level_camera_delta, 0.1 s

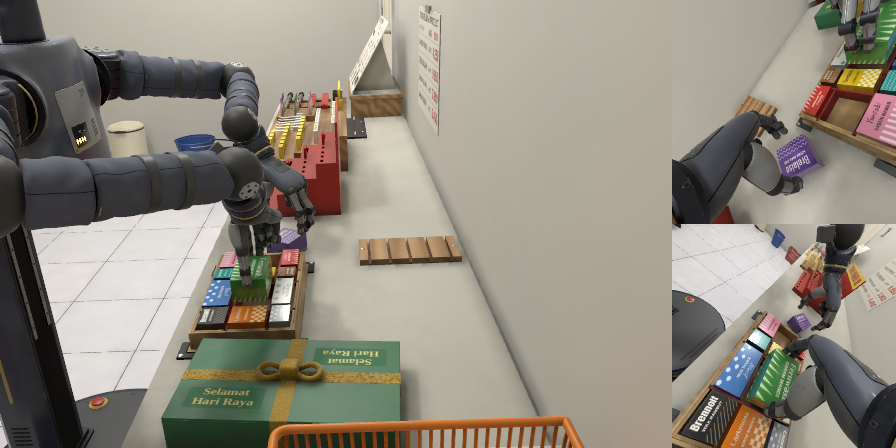R -161 443 899, 0 100 0, 1 0 100, 81, tips 15 0 124, 24 96 125, 7 96 125, -10 43 56, -22 42 51. L -125 469 1141, 0 100 0, -87 0 50, 71, tips 15 -4 124, 24 -90 126, 6 -90 125, -10 -40 66, -21 -40 60. Base. Camera 535, -2 38 92, 100 4 0

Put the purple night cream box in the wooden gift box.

R500505501500500500485t503551490i498471499m499475497r500500500l500500500 L500500500500500500501t500500500i500500500m500500500r500500500l500500499 B500500500
